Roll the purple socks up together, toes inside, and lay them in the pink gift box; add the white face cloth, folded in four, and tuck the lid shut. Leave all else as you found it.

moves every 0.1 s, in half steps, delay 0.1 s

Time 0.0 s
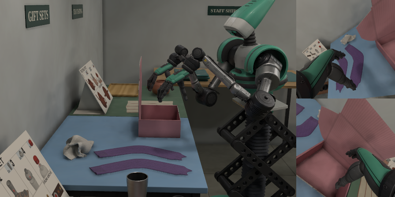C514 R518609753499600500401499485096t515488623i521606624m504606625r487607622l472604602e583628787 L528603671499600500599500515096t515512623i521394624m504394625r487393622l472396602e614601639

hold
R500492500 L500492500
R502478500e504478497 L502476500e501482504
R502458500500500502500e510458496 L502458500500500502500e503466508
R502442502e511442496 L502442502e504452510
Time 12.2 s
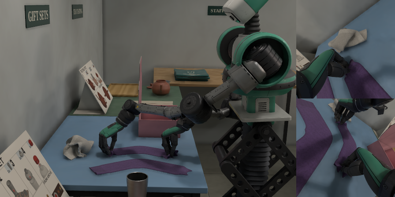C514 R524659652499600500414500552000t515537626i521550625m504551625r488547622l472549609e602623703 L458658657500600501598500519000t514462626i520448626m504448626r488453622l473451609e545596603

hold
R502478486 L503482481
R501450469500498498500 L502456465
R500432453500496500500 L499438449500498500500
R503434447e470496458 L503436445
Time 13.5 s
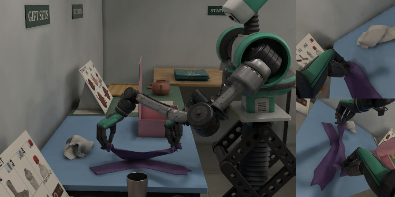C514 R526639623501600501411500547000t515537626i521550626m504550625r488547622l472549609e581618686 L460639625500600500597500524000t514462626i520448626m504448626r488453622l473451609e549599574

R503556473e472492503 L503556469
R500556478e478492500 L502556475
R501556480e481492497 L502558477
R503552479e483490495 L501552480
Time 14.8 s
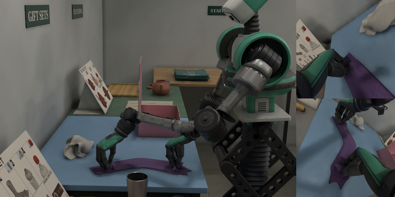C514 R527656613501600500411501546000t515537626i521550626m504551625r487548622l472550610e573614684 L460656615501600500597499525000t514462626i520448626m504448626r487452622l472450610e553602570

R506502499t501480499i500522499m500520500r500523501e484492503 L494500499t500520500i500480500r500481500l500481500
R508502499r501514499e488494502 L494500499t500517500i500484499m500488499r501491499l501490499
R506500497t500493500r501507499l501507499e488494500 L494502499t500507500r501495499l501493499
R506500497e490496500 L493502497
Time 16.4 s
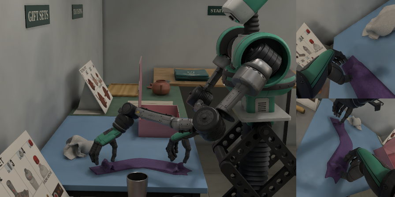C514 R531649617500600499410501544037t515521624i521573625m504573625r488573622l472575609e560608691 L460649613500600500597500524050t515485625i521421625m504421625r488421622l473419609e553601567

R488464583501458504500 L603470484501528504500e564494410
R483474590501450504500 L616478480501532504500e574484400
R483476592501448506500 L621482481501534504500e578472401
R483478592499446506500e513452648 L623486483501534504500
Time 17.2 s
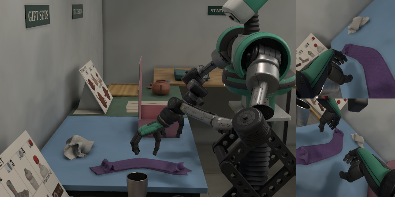C514 R525636651493600498402493481037t515521624i521573625m504573625r488574622l472575609e560592743 L502639608493600501599507485050t515486625i521421625m504421625r488420622l473418609e580591534

R492488583495442507500 L618528504498534490500
R494492582495442507500 L617534508496532490500
R493492578493444507500 L613536509496530490500
R493492556493462505500 L578526507499522492500
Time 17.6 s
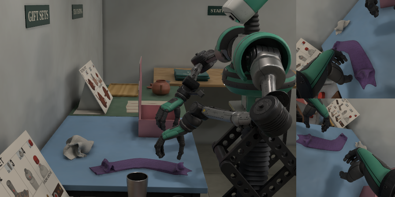C514 R523634667489599493418487444037t515521624i521573625m504573625r488574622l472575609e574573765 L526644609497600500593503463050t515486625i521421625m504421625r488420622l473418609e590580525

L535512502
R497502505
R498502500500500500500
hold
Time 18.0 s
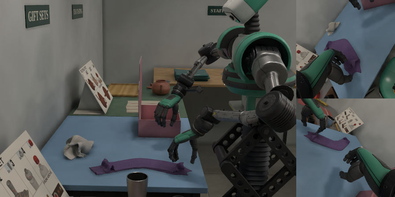C514 R522633674488599488429483432037t515521624i521573625m504573625r488574622l472575609e581565770 L536648610500600500589500454050t515486625i521421625m504421625r488420622l473418609e593577523

hold
R500500500 L498502502500500502500t500504500i500496500m500496500r500496500l500496500
L493512505503500506500
L489524506506500509500
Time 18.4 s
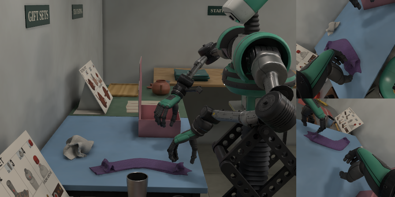C514 R522633674488599488429483432037t515521624i521573625m504573625r488574622l472575609e582565770 L536648610500600500589500454052t515487625i521420625m504420625r488419622l473417609e593577523

L489532506505500507500l500499500
L491534506503500506500
L492538503
L496534501
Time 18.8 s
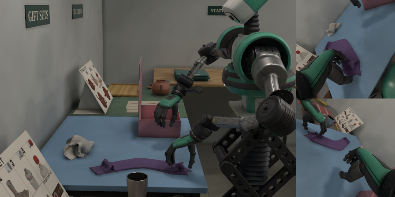C514 R522633674488599488429483432037t515521624i521573625m504573625r488574622l472575609e581565770 L533654611495600503589506454058t515490625i521417625m504417625r487416622l472414609e594581525

L498522500
L498510502
L498506500
Lt501495500i500505500m500504500r500505500l500505500
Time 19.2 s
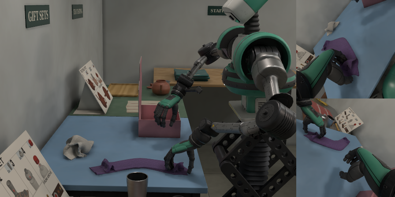C514 R522633674488599488429483432037t515521624i521573625m504573625r488574622l472575609e581565770 L532658611494600503589506454059t514490624i521417625m504417625r487416622l472414609e594584527

L500506498m500505500
Li500505500r500505500l500505500
Li500505500m500505500r500505500l500505500
L500504498i500505500m500505500r500505500l500505500
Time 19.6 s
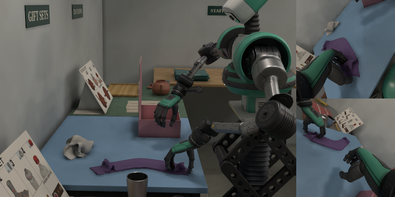C514 R522633674488599488429483432037t515521624i521573625m504573625r488574622l472575609e581565770 L532658612495600503589506454055t514491624i521421625m504421625r488421622l472419609e594584527

Li500505500r500505500l500505500
Lt501494500i500505500m500504500r500505500l500505500
Li500505500m500504500r500505500l500505500
Lt500494500i500505500m500504500r500505500l500505500
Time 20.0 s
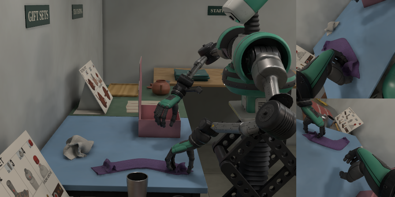C514 R522633674488599488429483432037t515521624i521573625m504573625r488574622l472575609e581565770 L532658612495600503589506454047t515488624i521426625m504426625r488427622l472426609e594584527

Lt500494500i500505500m500504500r500505500l500505500
Lt500494500i500505500m500504500r500505500l500505500
Lt500494500i500505500m500504500r500505500l500505500
Lt500494500i500505500m500504501r500505500l500505500
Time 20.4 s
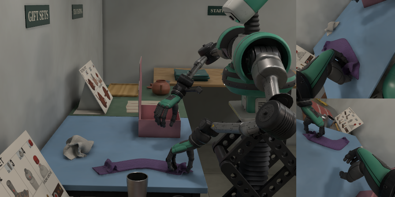C514 R522633674488599488429483432037t515521624i521573625m504573625r488574622l472575609e581565770 L532658612494600503589506454038t515484624i521431625m504431625r488434622l472432609e594584527

Lt500494500i500506500m500504501r500505500l500505500
Lt500493500i500506500m500505500r500505500l500505500
Lt500494500i500506500m500506500r500505500l500505500
L502506498t500494500i500507500m500505500r500505500l500505500
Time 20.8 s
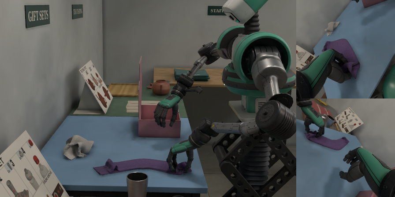C514 R522633674488599488429483432037t515521624i521573625m504573625r488574622l472575609e581565770 L532658612494600503589507454026t515477625i521437626m504436625r488440622l472438609e594584527

Lt500493500i500507500m500505500r500505500l500505500
Lt500493500i500507500m500505500r500505500l500505500
Lt500493500i500508499m500505500r500505500l500506500
Lt500493500i500508499m500505500r500505500l501506500
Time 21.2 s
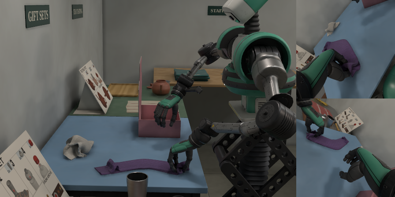C514 R522633674488599488429483432037t515521624i521573625m504573625r488574622l472575609e581565770 L532658612494600503589507454012t515470625i521443626m504442625r488446622l472445609e595584527

Lt500493500i500508498m500505500r500505500
Lt501492499i500502499m500505500
Lt501490499m500505500l500501500
Lt501495499m500503500
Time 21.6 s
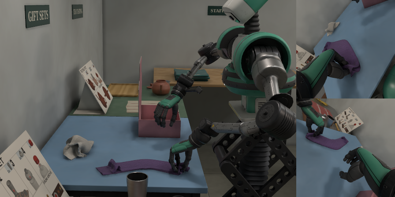C514 R522633674488599488429483432037t515521624i521573625m504573625r488574622l472575609e581565770 L532658612494600503589507454003t514466626i522449626m504448625r487452622l473450609e595584527

L502506498t501489497i499506499m500502499
Lt502484495i499509497m500503498
Lt502479493i499511496m501505497
Li499511496
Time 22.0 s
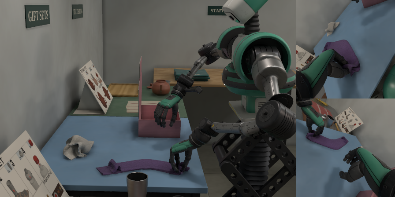C514 R522633674488599488429483432037t515521624i521573625m504573625r488574622l472575609e581565770 L532658612494600503589507454001t514464626i522449626m504448625r487453622l473451609e594584527

hold
L502504498m500505498
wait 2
L509488492503500506500
L514470489506500509500
L507462495499498496500
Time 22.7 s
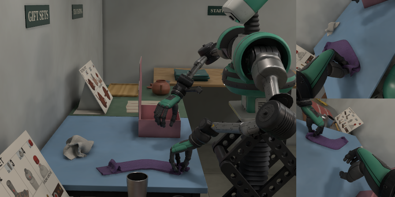C514 R522633674488599488429483432037t515521624i521573625m504573625r488574622l472575609e581565770 L533657611493600503589508454000t514464626i522449626m504448626r487453622l473451609e595583526

L492466503488498478500
L477472510479498461500
L474478513473500452500
L471482517473502448500
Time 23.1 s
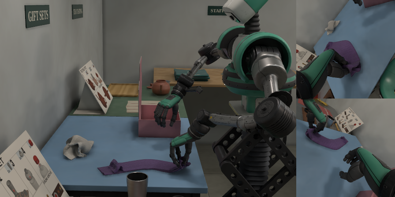C514 R522633674488599488429483432037t515521624i521573625m504573625r488574622l472575609e581565770 L532651611504600498589495456000t514464626i522449626m504448626r487453622l473451609e591583526

L469488520473502448500
L463496521473500448500
L459504521473500448500
L457512522473500448500
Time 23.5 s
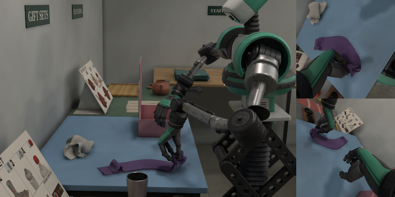C514 R522633674488599488429483432037t515521624i521573625m504573625r488574622l472575609e581565770 L527648614539590480580456459000t514464626i522449626m504448626r487453622l473451609e573595540

L457522524473500448500
L457530522471500450500
L461534519474500454500
L474520513483500471500t502487495i499504498m500500498r500496500l499496500e451488569
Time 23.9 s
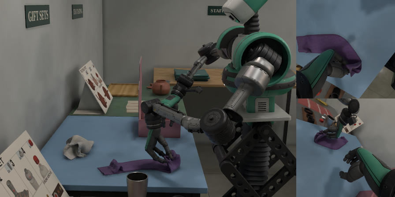C514 R522633674488599488429483432037t515521624i521573625m504573625r488574622l472575609e581565770 L520651618568565466558424470000t514464626i522449626m504448626r487453622l473451609e556600562

L487504506t501499498i499493500m500492500r500489500l499491501e474484525
L496494499t501508499i499485501m500487500r500484501l499484501e487486496
L498494498500498502500t501510499i499486499m500488500r500489500l500488500e493488493
L498494500t500510500i500490499r500491500l500491499
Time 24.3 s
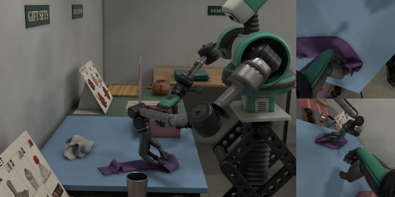C514 R522633674488599488429483432037t515521624i521573625m504573625r488574622l472575609e581565770 L517653620576552461546415476007t515464624i521443626m504441625r487443622l471442610e548597570

L492492503t500501500i500500499m500501500r500498499l501498499
L477490510503500506500t500503500i500497500m500497500r500494500l501494499
L463488519506500511500t500507500i500493500m500492500r500491500l501491500
L461484521509500519500m500492500l500491500
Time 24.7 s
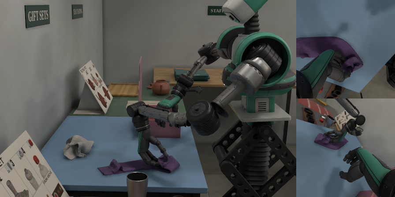C514 R522633674488599488429483432037t515521624i521573625m504573625r488574622l472575609e581565770 L515651620575554462548416475021t515472624i521435625m504435625r487435622l472433609e547596571

L469478518512500524500
L483470507518500535500
L498462500524500545500
L517460491527500550500
